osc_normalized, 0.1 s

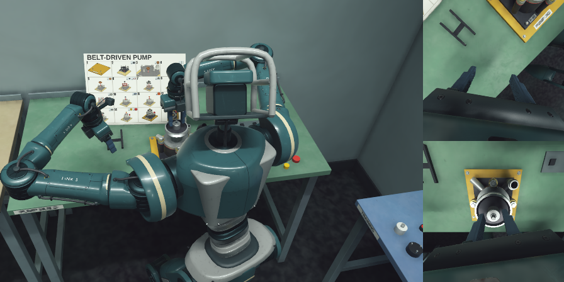R 399 -62 169, 0 0 -100, -12 -99 0, 38. L 418 208 162, 5 -25 -97, -98 -18 0, 75. Base. Camera -550 465 1082, 59 -44 -68, -54 -84 7

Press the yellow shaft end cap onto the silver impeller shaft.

[-0.032, -0.078, 0.053, 0.024, 0.004, 0.142, 0.41, 0.000, 0.000, 0.000, 0.000, 0.000, 0.000, -0.36, 0.000, 0.000, 0.000]
